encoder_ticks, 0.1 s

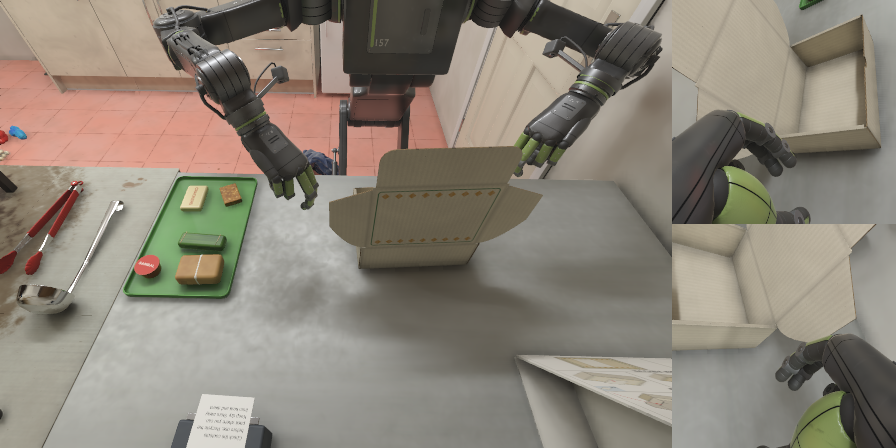R joints 78 60 -73 97 96 -62 -19, 515 -238 149, 1 0 -100, 61 79 0, 60, tips 15 9 125, 24 84 125, 7 84 125, -10 41 66, -22 39 60. L joints 63 62 -50 113 90 -71 -11, 454 215 174, 3 -1 -100, -57 82 -3, 36, tips 15 -21 125, 24 -72 125, 6 -72 125, -10 -40 66, -21 -39 59. Torso joints 378. Base. Camera 952 -154 588, -63 0 -77, -1 100 1
2940,2729,1220,3150,3141,1342,1831,60,15,9,125,24,84,125,7,84,125,-10,41,66,-22,39,60,2761,2758,1482,3331,3072,1242,1926,36,15,-21,125,24,-72,125,6,-72,125,-10,-40,66,-21,-39,59,378,0,0,2048

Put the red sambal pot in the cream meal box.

2938,2781,1216,3114,3105,1365,1898,59,15,9,125,24,84,125,7,84,126,-10,41,66,-21,39,60,2761,2759,1482,3331,3074,1241,1923,35,15,-22,125,24,-72,125,6,-72,125,-10,-40,66,-21,-39,59,378,0,0,2048
